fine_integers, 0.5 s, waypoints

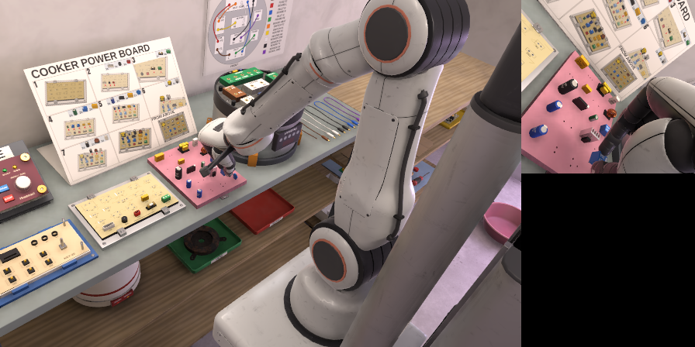R 512 -122 65, 4 -37 -93, 99 -7 7, 1, tips 21 50 176, 23 81 178, 10 63 90, -14 60 80, -31 59 72. Base. Camera -111 488 780, 49 -60 -64, -69 -71 15
51159,-12229,6544,20754,19010,-3288,67,2147,5026,17629,2259,8120,17803,962,6325,8954,-1449,5958,8011,-3116,5932,7230,0,0,0

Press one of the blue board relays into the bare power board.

52078,-8864,7077,24915,14244,-4500,0,2250,6542,17160,2507,6630,17290,959,6425,8936,-1483,5974,8013,-3043,5884,7242,1,0,1
